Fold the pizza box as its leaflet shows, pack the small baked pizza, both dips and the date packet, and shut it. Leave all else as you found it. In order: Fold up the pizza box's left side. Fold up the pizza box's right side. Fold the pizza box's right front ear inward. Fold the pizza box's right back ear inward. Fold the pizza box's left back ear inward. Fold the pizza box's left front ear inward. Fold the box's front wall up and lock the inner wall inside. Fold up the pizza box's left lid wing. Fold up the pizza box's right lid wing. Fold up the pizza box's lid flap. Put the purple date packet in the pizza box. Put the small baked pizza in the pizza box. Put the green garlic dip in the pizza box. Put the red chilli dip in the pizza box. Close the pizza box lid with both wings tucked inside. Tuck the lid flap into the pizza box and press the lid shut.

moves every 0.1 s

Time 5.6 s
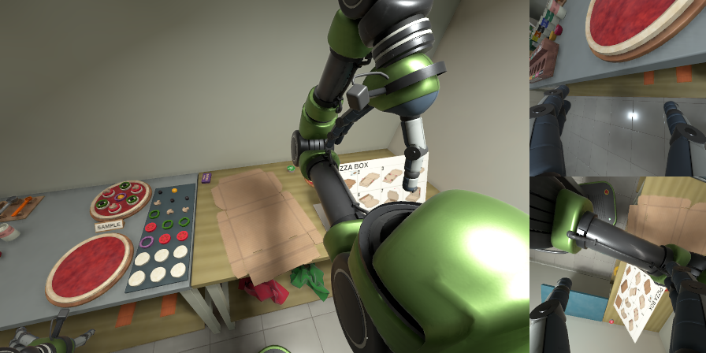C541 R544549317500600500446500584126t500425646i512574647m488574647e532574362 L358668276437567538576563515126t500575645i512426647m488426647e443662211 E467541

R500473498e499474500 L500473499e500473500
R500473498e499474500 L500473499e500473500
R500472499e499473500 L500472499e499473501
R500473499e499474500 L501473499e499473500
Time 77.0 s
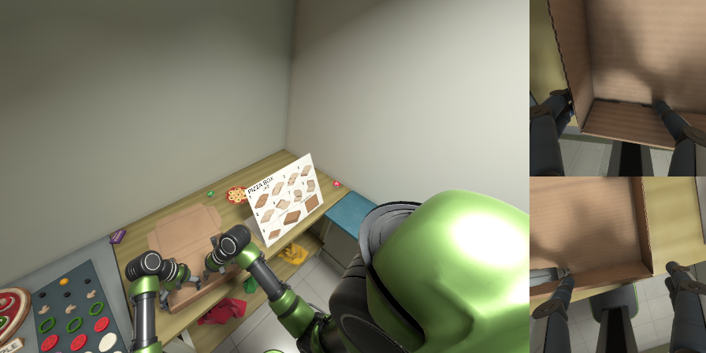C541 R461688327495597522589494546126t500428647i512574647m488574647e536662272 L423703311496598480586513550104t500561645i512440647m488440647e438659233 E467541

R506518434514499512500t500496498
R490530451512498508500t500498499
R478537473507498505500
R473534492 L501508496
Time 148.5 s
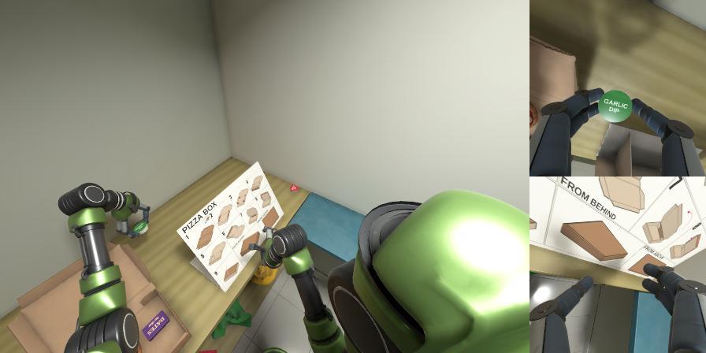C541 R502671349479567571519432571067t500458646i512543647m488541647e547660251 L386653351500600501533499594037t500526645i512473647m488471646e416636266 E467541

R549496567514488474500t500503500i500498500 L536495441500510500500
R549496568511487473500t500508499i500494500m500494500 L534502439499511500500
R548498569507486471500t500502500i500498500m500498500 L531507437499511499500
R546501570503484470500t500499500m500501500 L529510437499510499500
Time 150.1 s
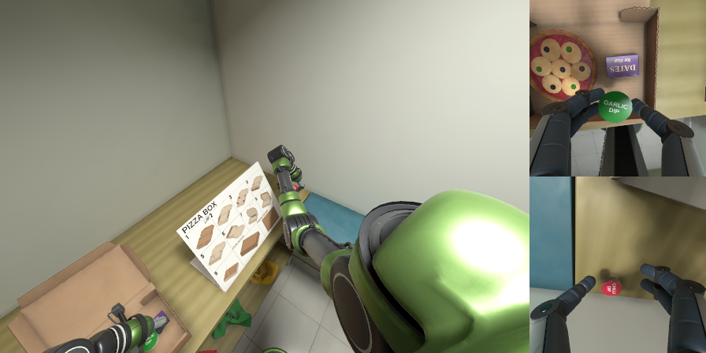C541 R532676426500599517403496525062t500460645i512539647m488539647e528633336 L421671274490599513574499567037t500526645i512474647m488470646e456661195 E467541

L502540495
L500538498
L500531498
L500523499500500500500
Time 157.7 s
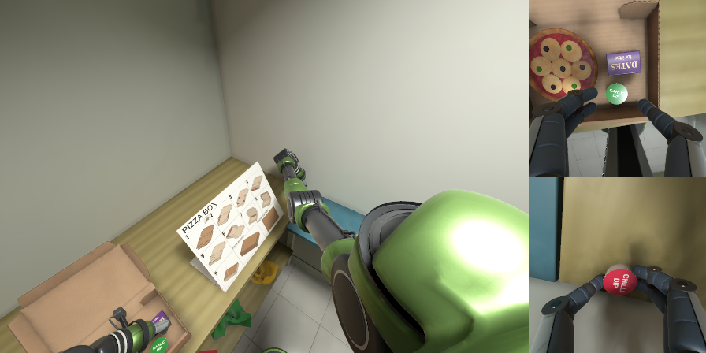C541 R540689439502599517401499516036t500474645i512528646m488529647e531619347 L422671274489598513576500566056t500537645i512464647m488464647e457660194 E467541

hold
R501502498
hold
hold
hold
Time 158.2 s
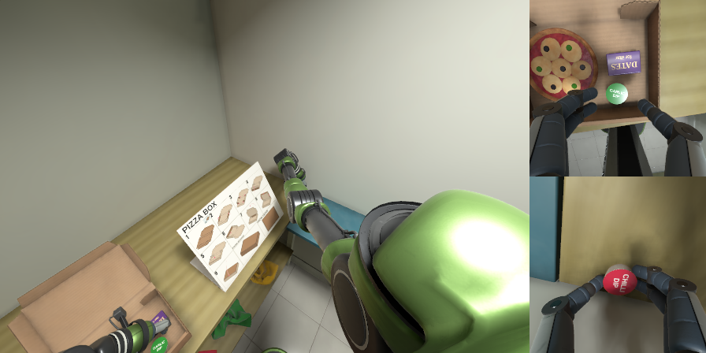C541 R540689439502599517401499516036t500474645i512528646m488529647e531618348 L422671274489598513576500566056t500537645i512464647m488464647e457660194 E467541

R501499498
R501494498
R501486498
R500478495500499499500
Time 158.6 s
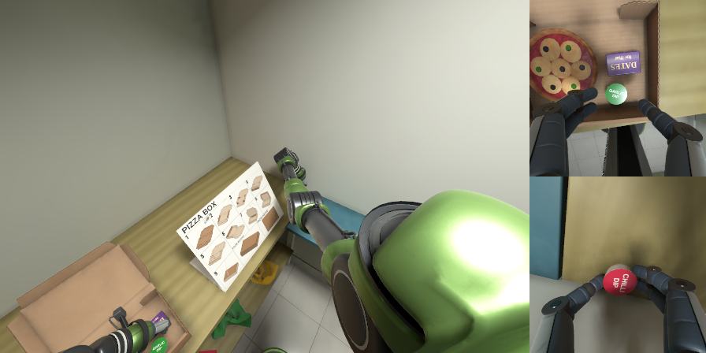C541 R541687438502599517401500516036t500474645i512528646m488529647e531619347 L422671273489598513576500566056t500537645i512464647m488464647e457660193 E467541

R498475481498494497500 L500499497
R495477463496489494500t500506499i500499500m500491498 L499500496501500499500
R493483444497488495500m500490498 L499500495
R492487432499490497500t500508498i500498499 L498500495501500499500
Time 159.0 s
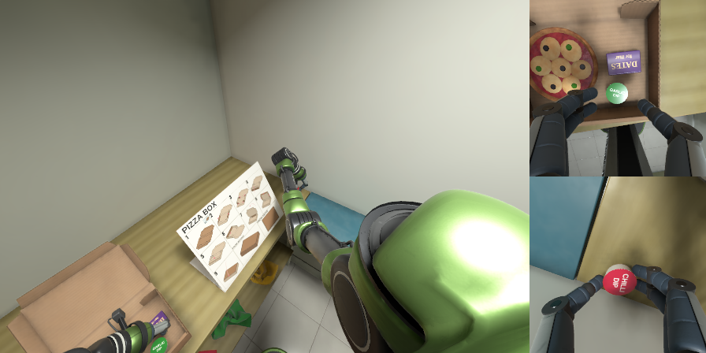C541 R539680426505599514400505505037t500474646i512528646m488529647e530632336 L421671273490598514576499565056t500537645i512464647m488464647e458660193 E467541

R490493422503496502500t500509498i500497499m500489498 L498500495501499499500
R488497417507502507500 L498500495501499498500
R484502416512510514500 L499500495501499498500
R480505418516517520500 L499500495501499498500
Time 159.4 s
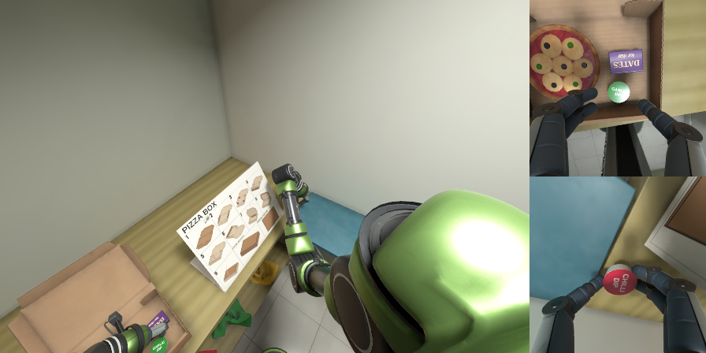C541 R535679400497597525401494509036t500474645i512528646m488529647e532652311 L421671272491599515575497566056t500537645i512464647m488464647e459660193 E467541

R477506426518524525500 L498500495
R477505436518528528500 L498500495501499498500
R479504447516532529500 L498500495
R481503455513534529500 L498500496502499498500
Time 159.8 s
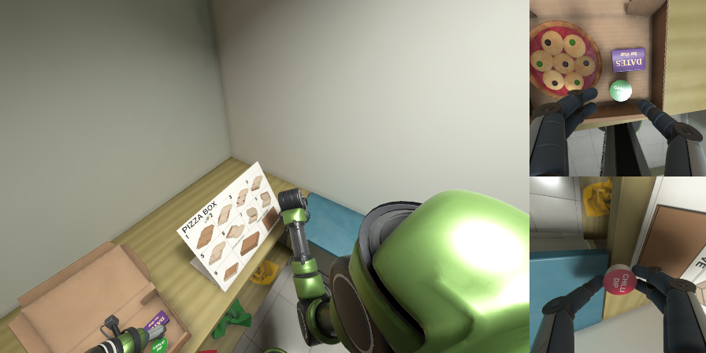C541 R527681380480585549415460535036t500474645i512528646m488529647e537661284 L420671271493599516574494567056t500537645i512464647m488464647e460660193 E467541

R483503461510536529500 L498499496
R486503464506537528500 L497499496501499498500
R488504466503538527500t500508498 L497499495501499498500
R490505466499539526500 L497499495
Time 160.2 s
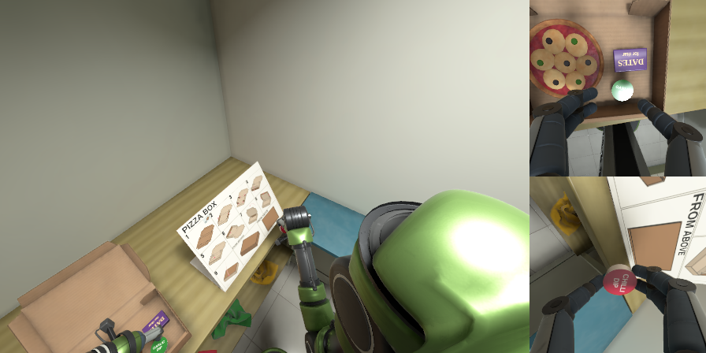C541 R521682368479574564455435560036t500474645i512528646m488529647e540662266 L419671269495598517573492568056t500537645i512464647m488464647e461660194 E467541

R491507466496540525500t500509497 L498499495501499499500
R491509465493540524500 L498499496500499499500
R491511462489540522500 L498499496500499499500
R490512460486539521500 L497499496500499499500
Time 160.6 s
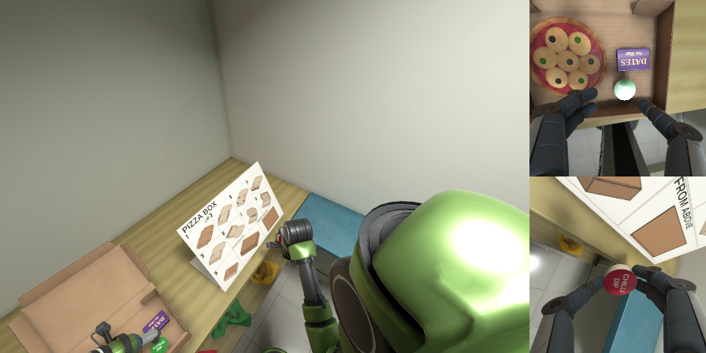C541 R518685356490575565506435576036t500475645i512528646m488529647e542661255 L418671268496598517572491568056t500537645i512464647m488464647e462660194 E467541

R487512456482539520500 L497499497501499499500
R484512453480538518500 L497499497501499499500
R478510449476536516500 L497499497
R473508444473535515500 L497499496500499499500
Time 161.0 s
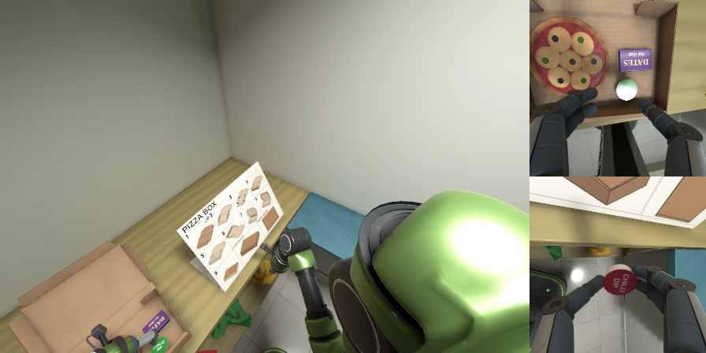C541 R512690340499588548552460575036t500475645i512528646m488529647e545660248 L417671267497598518571489569056t500537645i512464647m488464647e462660195 E467541

R465502441470531512500 L497499496500499499500
R458497438468526509500 L497499497500499499500
R450489440469518506500 L497499497501499499500
R444483444472511503500 L497500497501499499500
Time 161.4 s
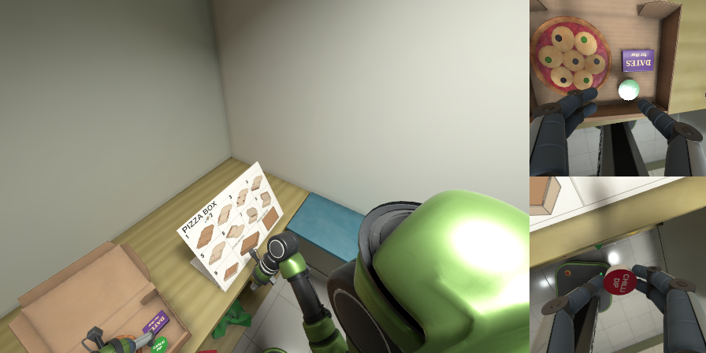C541 R497688319499599515575491565036t500475645i512528646m488529647e549660249 L416670267498598519570488570056t500537645i512464647m488464647e462660196 E467541

R438478451478503500500 L497500497501499499500
R433474458484497499500 L497500497501498499500
R429472465491492499500 L497501497501498499500
R426472470497490500500 L497501497502498499500
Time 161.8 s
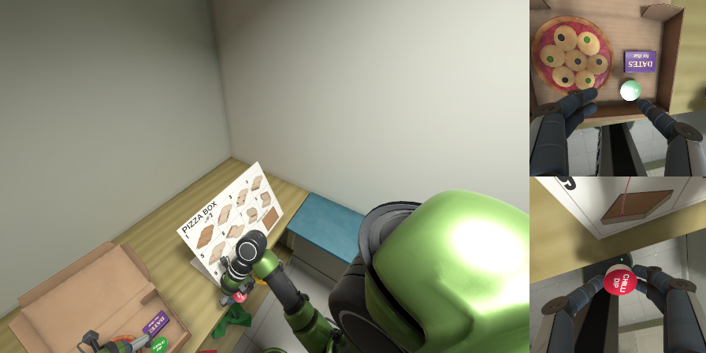C541 R475680304501600497573501568036t500475645i512528646m488529647e545662263 L415671266499598520569486571056t500537645i512464647m488464647e463660196 E467541

R424472473501491501500 L497501497502499499500
R422473475503494502500 L497501497502499498500
R421475478503498502500t500508499i500496499m500488497 L498501497
R420478480503502502500 L498501497501499499500
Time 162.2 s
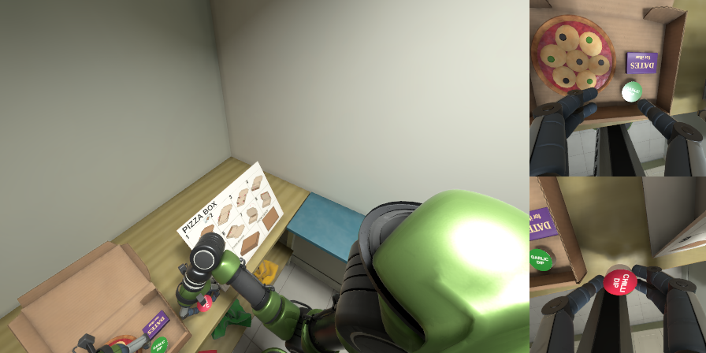C541 R449672296500600500569500572036t500474645i512528646m488529647e529661275 L414671265501598522568484572056t500537645i512464647m488464647e465660197 E467541

R418482484502505501500 L498501497502499499500
R416487488500507500500 L498501497502498499500
R415493492497507498500 L498501497502498499500
R415499495494507496500 L499501497
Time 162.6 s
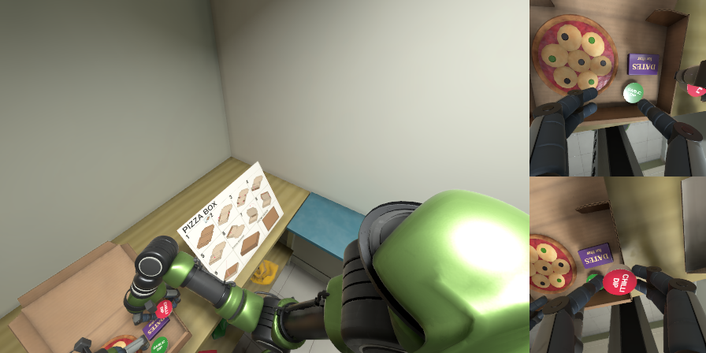C541 R420668292503600498574499567036t500474646i512527646m488528647e507656280 L413672264501597524566481573056t500537645i512464647m488464647e466659197 E467541

R422503497492504494500 L499501498501499499500
R434505497490502493500 L499501498501499499500
R455514498492500494500
R476527500495500497500
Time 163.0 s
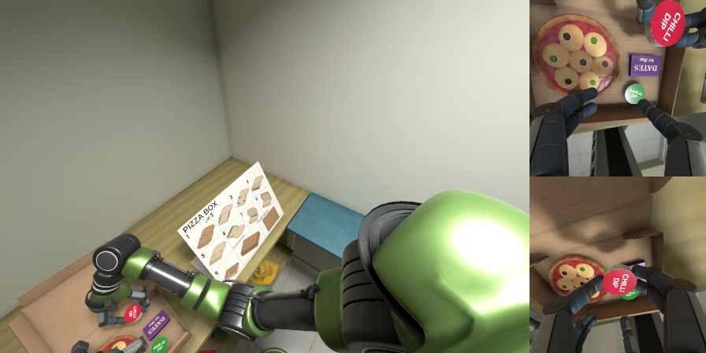C541 R400672290511599487576500565036t500474646i512527646m488528647e487644285 L413672264502597525565480573056t500537645i512464647m488464647e467659197 E467541

R492536501
R499538501
R501532501t500508498i500498500
R501526501t500506498i500499500m500491498
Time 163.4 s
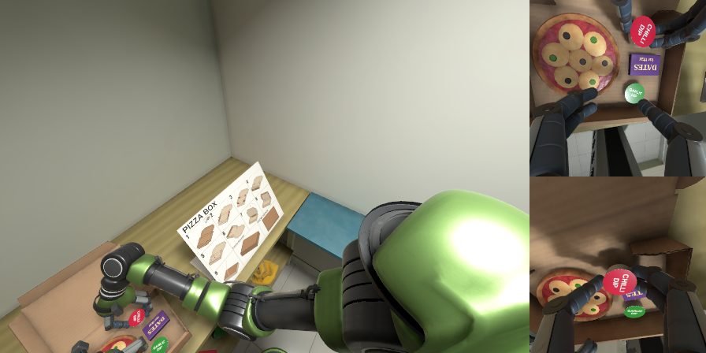C541 R399684290512598486576500565037t500474646i512528646m488528647e487644285 L413672264502597525565480573056t500537645i512464647m488464647e467659197 E467541

R501517500
R501510500
R501504500
Rt500506499m500492498
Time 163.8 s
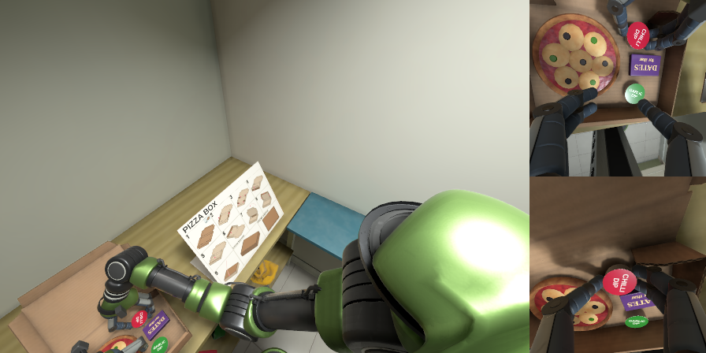C541 R399688290511598486576500565037t500474645i512528646m488529647e488645285 L413672264502597525565480573056t500537645i512464647m488464647e467659197 E467541

Rt500503500i500499500m500496500
Rt500499500i500501500m500501500
Rt500498500i500502500m500502500
Rt500497500i500503500m500503500
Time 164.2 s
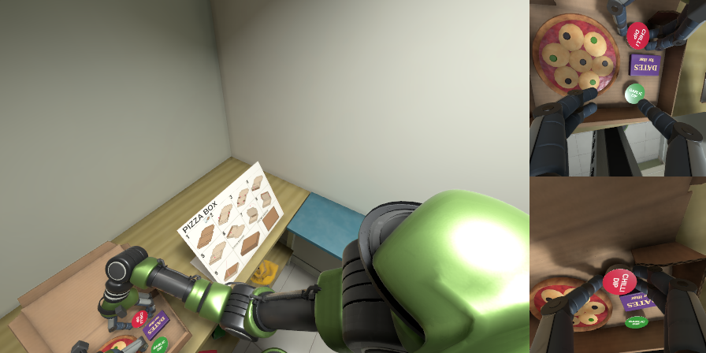C541 R399688291511598486576500565040t500472646i512529646m488530647e488645285 L413672264502597525565480573056t500537645i512464647m488464647e467659197 E467541

Rt500496500i500504500m500504500
Rt500491499i500508500m500507499
Ri500506500m500505499
Rt500494500
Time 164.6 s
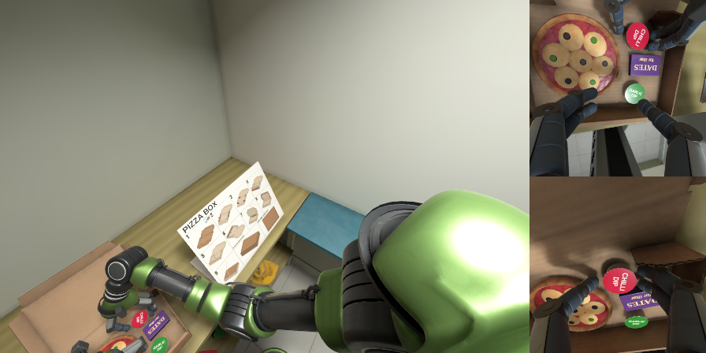C541 R399688291511598486576500565055t500464645i512535646m488536646e488645285 L413672264502597525565480573056t500537645i512464647m488464647e467659197 E467541

Rt500498500
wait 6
R502500500
L502499500
hold
R502499500
hold
hold
R501495500
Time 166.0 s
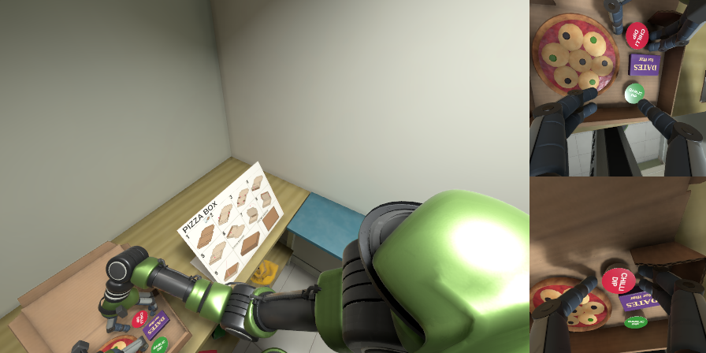C541 R399688291511598486576500565056t500463645i512536646m488537646e488645285 L413672264502597525565480573056t500537645i512464647m488464647e467659197 E467541

R501488500
R501477500
R501467500
R502459500
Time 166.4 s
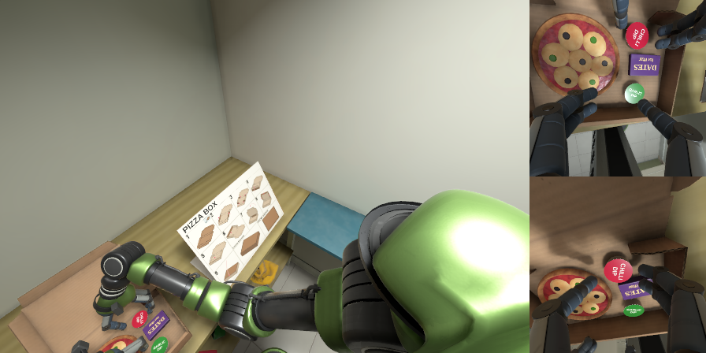C541 R399680291511598487576501565056t500463645i512536646m488537646e487644285 L413672264502597525565480573056t500537645i512464647m488464647e467659197 E467541

R502458500
R502469500
hold
hold
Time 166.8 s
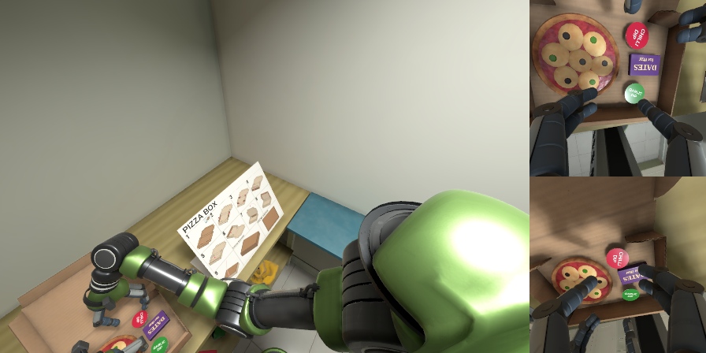C541 R399671291511598486576501565056t500463645i512536646m488537646e485643286 L413672264502597525565480573056t500537645i512464647m488464647e467659197 E467541

hold
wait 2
R501498499 L501498499
R501494500e499495500 L501494499e500495500
R501488500e499489500 L501488499e500489500
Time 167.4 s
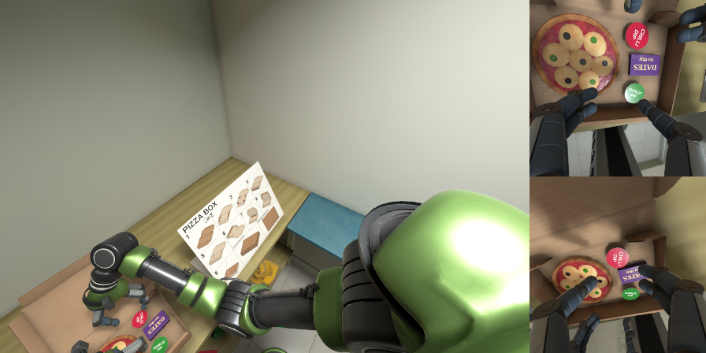C541 R399670291511598486576500565056t500463645i512536646m488537646e485643286 L413672264502597525565480573056t500537645i512464647m488464647e467659197 E467541

R501481500e500481500 L502482500e500482500
R502475499e500477500 L502476500e499477500
R502470499e499473500 L502470500e498475501
R502468500e498472501 L501467500e497474502
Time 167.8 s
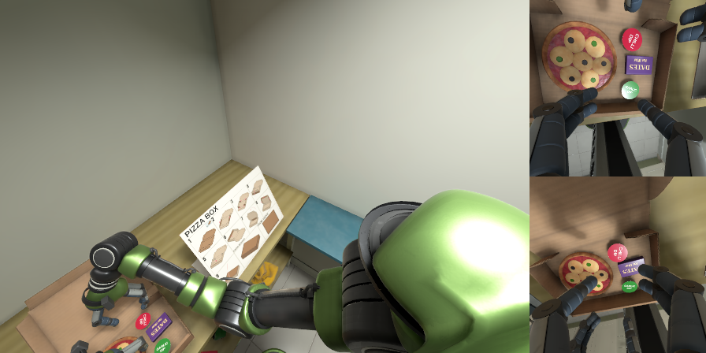C541 R399670291511598486576501565056t500463645i512536646m488537646e485642286 L413671264502597525565480573056t500537645i512464647m488464647e467659197 E467541

R501468500e498472501 L501468500e497474502
R501470500e499472501 L501471500e498474501
R501472500e499473500 L501472499e499474501
R502474500e500474500 L501474499e500474500
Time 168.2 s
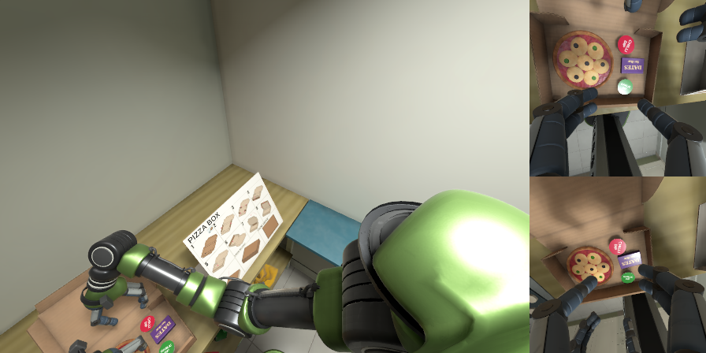C541 R399668291511598486576501565056t500463645i512536646m488537646e484642286 L413670264502597525565480573056t500537645i512464647m488464647e466660198 E467541

R502474499e500474500 L502474499e500474500
R502475499e500474500 L502475500e501474500
R501474499e500474500 L502474500e500474500
R501473500e500473500 L501473500e499474501
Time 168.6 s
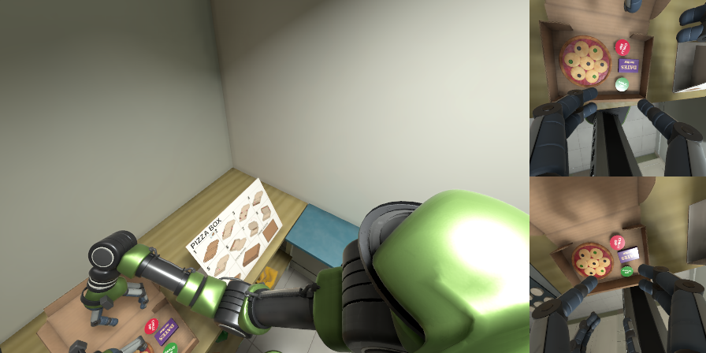C541 R399669291511598486576500565056t500463645i512536646m488537646e484642286 L413670264502597525565480573056t500537645i512464647m488464647e466660198 E467541

R501473500e500473500 L501473500e499474501
R502473500e500473500 L501473500e500474500
R502473500e500473500 L502473499e500473500
R502473500e500473500 L502473499e500473500
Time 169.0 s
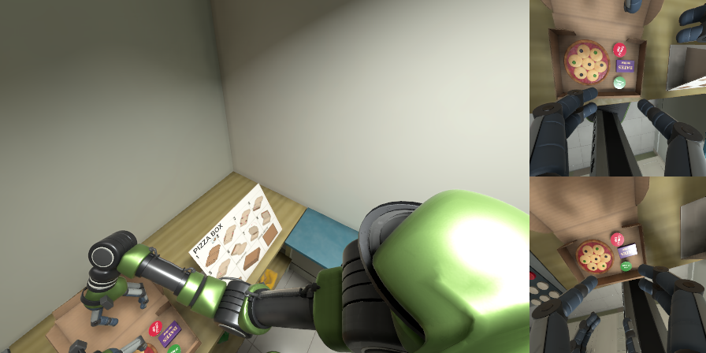C541 R399669291511598486576500565056t500463645i512536646m488537646e485642286 L413670264502597525565480573056t500537645i512464647m488464647e466660198 E467541

R502472500e500473500 L502473499e500473500
R501473500e500473500 L501473500e499474500
R501474499e500473500 L501474500e500474500
R501477499e501474500 L501477500e502473499
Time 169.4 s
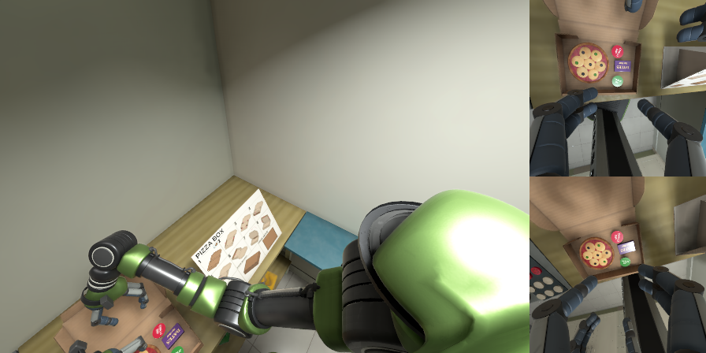C541 R399669291511598486576501565056t500463645i512536646m488537646e484642286 L413670264502597525565480573056t500537645i512464647m488464647e466660198 E467541

R502483499e501478500 L502483500e503476498
R502490500 L502490499e502485499
R502495500
hold
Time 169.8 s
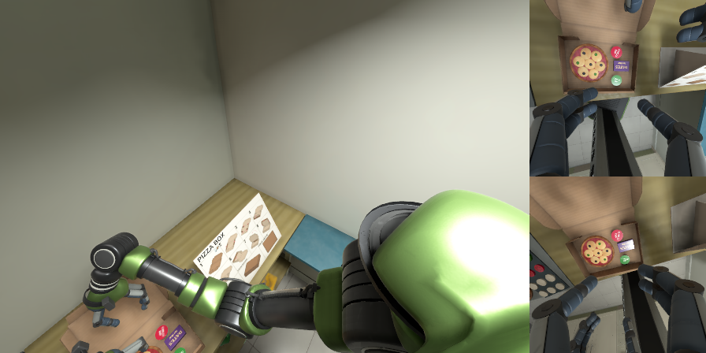C541 R399671291511598486576500565056t500463645i512536646m488537646e485643286 L413672264502597525565480573056t500537645i512464647m488464647e467659197 E467541

L501498500
hold
hold
hold
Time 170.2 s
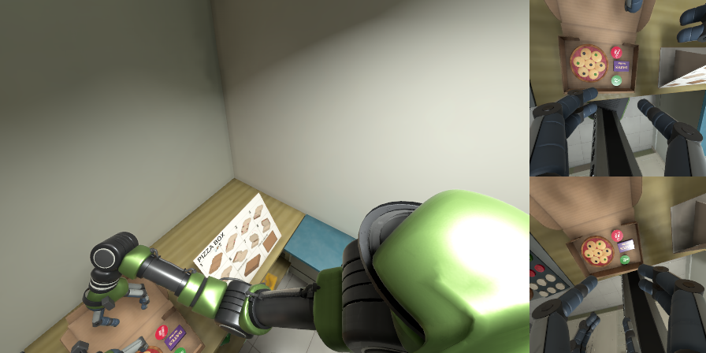C541 R399670291511598486576500565056t500463645i512536646m488537646e485643286 L413672264502597525565480573056t500537645i512464647m488464647e467659197 E467541

R499502506501501503500t500494500i500506500m500506500 L485502505498498500500t500506500i500494500m500495500
R495506514501503507500t500485500i500515500m500514500 L466507511496495501500t500515500i500486500m500486500
R491511523501504511500t500479500i500521500m500520500 L446511518493492501500i500486500m500486500
R488514528501505513500m500516500 L435514522491491501500
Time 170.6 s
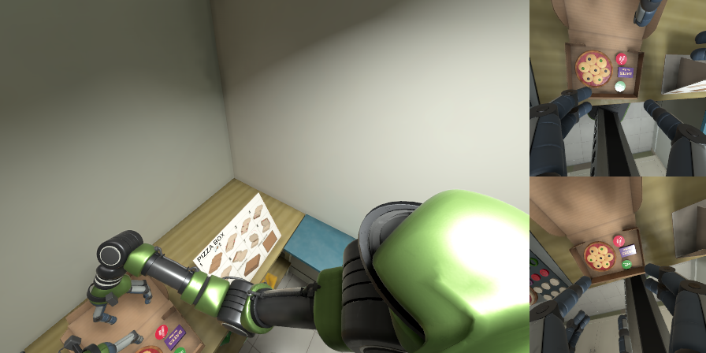C541 R397672295504599487577505563081t500450646i512549647m488548647e486644287 L403674267501598521562483577078t500548646i512454647m488453647e458661203 E467541

R487515530502505514500 L429514524490490501500t500504500
R487516530502506514500 L427514524489490501500
R488515530503506515500i500501500 L427514523489489502500
R489515530503506515500 L428514523490489503500
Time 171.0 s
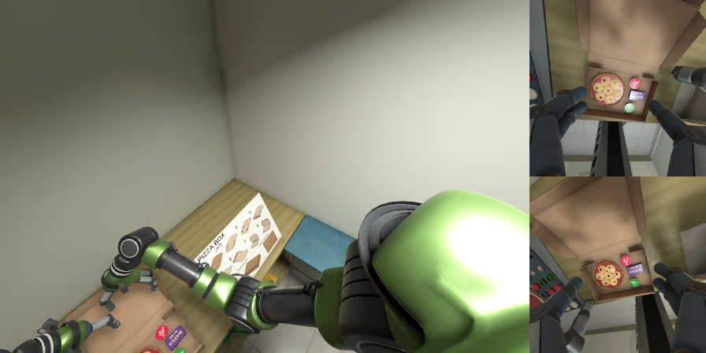C541 R392678305488599489579516558099t500441645i512558646m488557647e491646289 L379680274499600508552493585086t500552646i512450647m488449647e438662214 E467541

R489515530503506515500 L428515523490489503500
R488515530502506515500 L427516524490489503500
R488515531502506515500 L427517523490490502500
R487515531503506515500 L427518523489490501500
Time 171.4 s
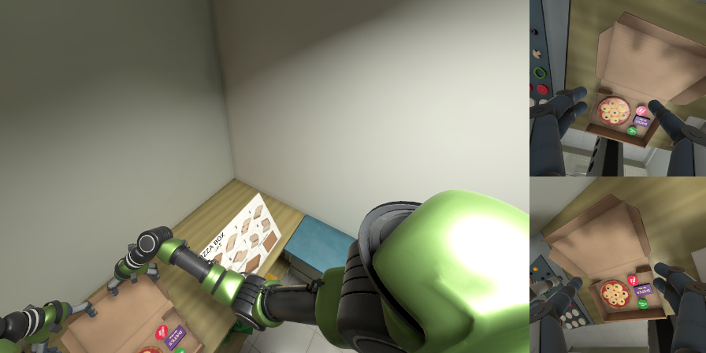C541 R387683315470595493579529554099t500441645i512558646m488557647e495647291 L353686282497600496541505591086t500552646i512450647m488449647e418656226 E467541

R488516531503506515500 L429523522489490501500
R488515529503506514500 L433528521488490502500
R490513526502506513500 L445531517489492504500
R492510521502505510500 L459530513490494505500
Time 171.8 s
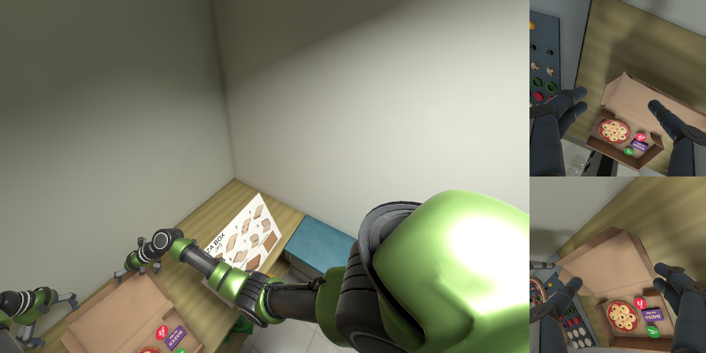C541 R382689326455589499577540549099t500441645i512558646m488557647e497648293 L330695289498598482530518594086t500552646i512450647m488449647e400644238 E467541

R496506513502504507500 L477521507494497505500
L491510503
hold
L501499500500500501500
